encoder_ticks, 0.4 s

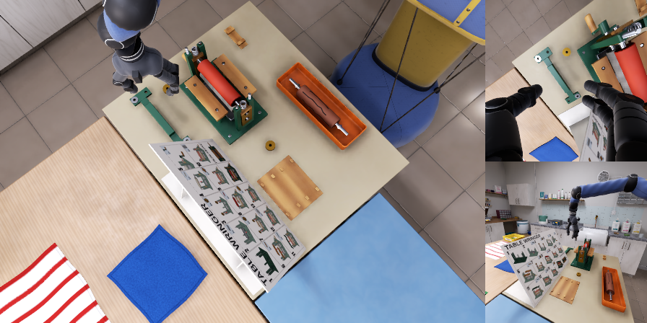R joints 126 37 -139 77 -72 33 -9, 888 -462 190, -1 0 -100, -68 73 1, 74, tips 0 -55 177, 15 42 178, -15 42 178. Torso joints 641. Base. Camera 1065 19 1107, -18 -18 -97, -63 77 -3
3477,2466,468,2926,1231,2421,1942,74,0,-55,177,15,42,178,-15,42,178,641,0,0,2048

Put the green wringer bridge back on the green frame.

3395,2456,503,2865,1249,2388,1672,46,0,-37,177,15,28,178,-15,29,178,641,0,0,2048
